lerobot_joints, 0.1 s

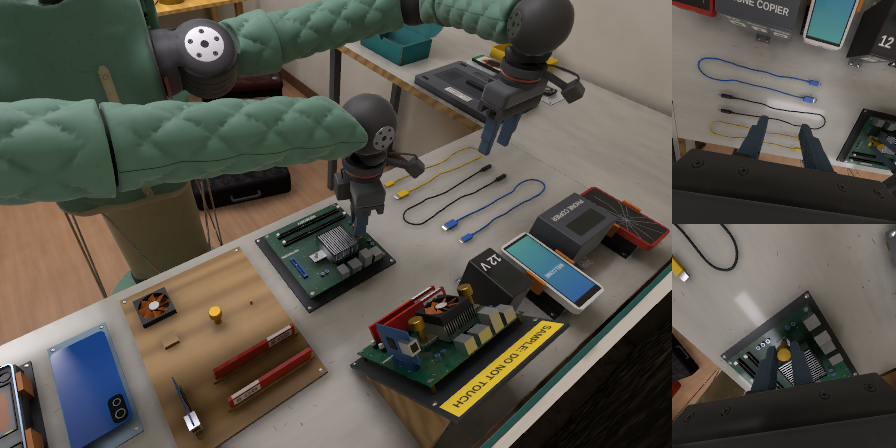R joints 109 -13 -98 89 -72 77 20, 523 418 60, 0 1 -100, 98 -18 0, 18. L joints 51 100 -36 111 101 -102 28, 519 690 170, 0 0 -100, 22 -98 0, 44. Torso joints 512. Camera 975 165 583, -64 29 -71, 39 92 3
{"right_j1.pos": 108.8, "right_j2.pos": -13.3, "right_j3.pos": -98.4, "right_j4.pos": 89.5, "right_j5.pos": -71.6, "right_j6.pos": 77.1, "right_j7.pos": 19.9, "right_grip.pos": 17, "left_j1.pos": 51.5, "left_j2.pos": 99.8, "left_j3.pos": -36.1, "left_j4.pos": 111.4, "left_j5.pos": 101.4, "left_j6.pos": -102.1, "left_j7.pos": 28.4, "left_grip.pos": 40, "t1.pos": 511.8}

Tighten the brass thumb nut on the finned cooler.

{"right_j1.pos": 111.5, "right_j2.pos": -13.9, "right_j3.pos": -100.5, "right_j4.pos": 89.4, "right_j5.pos": -68.8, "right_j6.pos": 75.1, "right_j7.pos": 47.1, "right_grip.pos": 9, "left_j1.pos": 51.5, "left_j2.pos": 99.8, "left_j3.pos": -36.1, "left_j4.pos": 111.4, "left_j5.pos": 101.4, "left_j6.pos": -102.1, "left_j7.pos": 28.4, "left_grip.pos": 40, "t1.pos": 511.6}
